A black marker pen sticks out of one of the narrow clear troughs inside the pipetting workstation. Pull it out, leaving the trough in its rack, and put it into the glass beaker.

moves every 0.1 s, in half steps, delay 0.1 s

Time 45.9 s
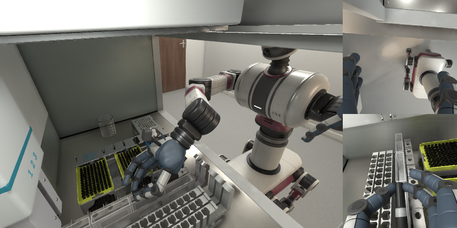C530 R481584312433558454448507585009t500485644i523525647m500512646r477542653e531563417 L603570323500600500449500586126t500576645i523426647m500426647r477426647e671543298

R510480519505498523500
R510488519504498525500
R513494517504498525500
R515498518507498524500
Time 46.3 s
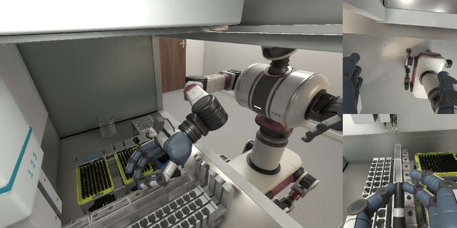C530 R484579316425548454447497585009t500485644i523525647m500512646r477543653e526562422 L603570323500600500449500586126t500576645i523426647m500426647r477426647e671543298

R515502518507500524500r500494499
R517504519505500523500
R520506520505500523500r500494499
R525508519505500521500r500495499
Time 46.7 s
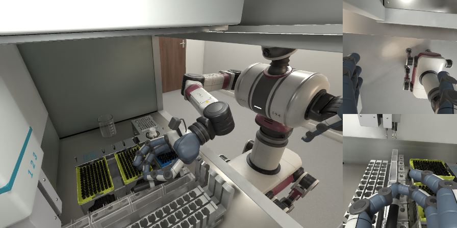C530 R487579320418536455448484584000t500490642i523525647m500502642r477539652e523561425 L603570323500600500449500586126t500576645i523426647m500426647r477426647e671543298

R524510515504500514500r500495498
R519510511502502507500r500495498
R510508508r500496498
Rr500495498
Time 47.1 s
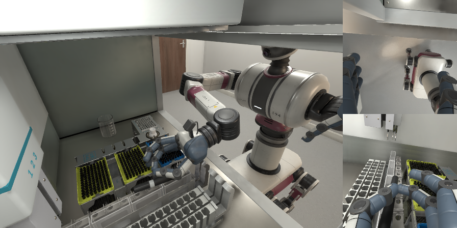C530 R492580324414527456450477584000t500490642i523525647m500502642r477532650e522561427 L603569323500600500449500586126t500576645i523426647m500426647r477426647e671543298

Rr500495498
Rr500495498
R502500501t500497501i500531503m500495497r500528501
R512494502502502494500t500483503i500571488m500523505r500569487
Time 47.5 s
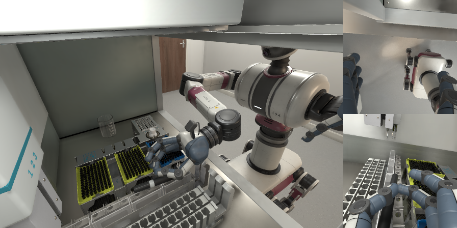C530 R492581324414527457451477584000t500490642i523525647m500502642r477527648e522561426 L603569323500600500449500586126t500576645i523426647m500426647r477426647e671543298

R522490504503504491500i500567486r500566485e506496494
R527490503505504485500e510496491
R526494505507506479500i500515491
R524494504508508477500t500497500i500511491r500511492
